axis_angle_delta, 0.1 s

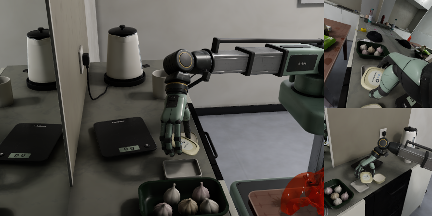R 641 425 920, -18 15 -97, 49 87 4, 80, tips 14 4 124, 21 92 125, 4 106 124, -12 101 121. Camera 804 1360 1506, -10 -89 -45, -99 11 0

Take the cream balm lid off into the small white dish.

position: 0.4 1.8 -0.4; rotation: -0.19 -0.14 0.97 10.8; gripper: 6.4; thumb: 0.1 1.0 0.0; index: 0.0 -0.9 0.0; middle: 0.0 0.0 0.0; ring: 0.0 0.0 0.0
